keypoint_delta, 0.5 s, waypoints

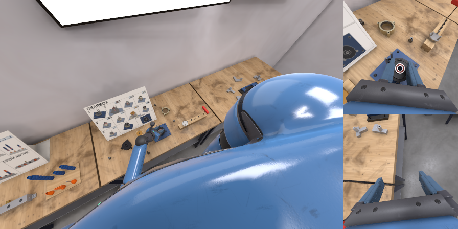R 473 755 399, 40 82 41, 65 7 -76, 94. L -88 805 343, 38 68 62, 85 0 -52, 33. Base. Camera 881, 0 86 51, 100 0 0

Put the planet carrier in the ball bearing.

R430471539482499488471501548 L454462469508507495454506508 B500500500
